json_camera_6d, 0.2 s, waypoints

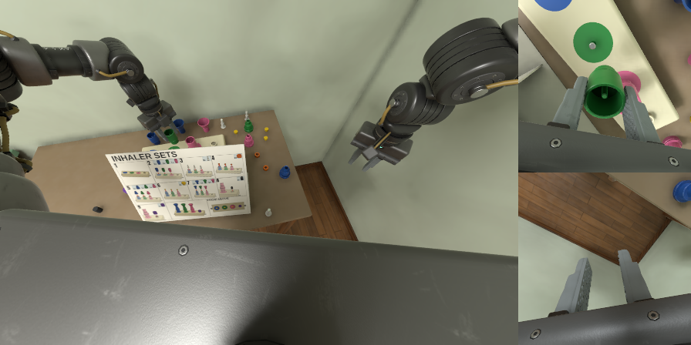R 290 -27 500, 0 47 88, -82 -51 27, 31. L -358 -153 693, 0 47 88, 58 -72 39, 38. Camera 1540, 0 -47 -88
{"right": {"position": [0.290, -0.027, 0.500], "rotation": [-0.575, 0.721, -0.387, -0.818, -0.507, 0.270], "gripper": 0.031}, "left": {"position": [-0.358, -0.153, 0.693], "rotation": [-0.815, -0.510, 0.275, 0.579, -0.717, 0.388], "gripper": 0.038}}

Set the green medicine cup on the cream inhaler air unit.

{"right": {"position": [0.291, -0.027, 0.500], "rotation": [-0.575, 0.721, -0.388, -0.818, -0.507, 0.270], "gripper": 0.031}, "left": {"position": [-0.384, -0.136, 0.712], "rotation": [-0.815, -0.511, 0.272, 0.579, -0.717, 0.388], "gripper": 0.035}}
